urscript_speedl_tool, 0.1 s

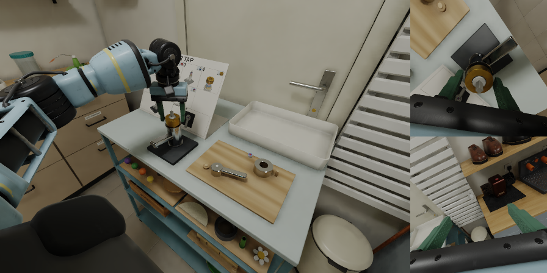R 513 -7 -160, 65 35 67, 68 14 -72, 110. L -113 334 536, -1 100 0, -100 -1 3, 59. Base. Head 37 38. Camera 462, 0 61 79, 100 0 0

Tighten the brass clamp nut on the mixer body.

speedl(in_tool([0.000, 0.000, 0.000, 0.00, 0.00, 0.00]), a=5) # right
rq_move(0) # right
speedl(in_tool([-0.001, -0.001, -0.004, -0.03, 0.06, -2.09]), a=5) # left
rq_move(118) # left
set_base([0.000, 0.000, 0.00])
set_head([0.00, 0.00])
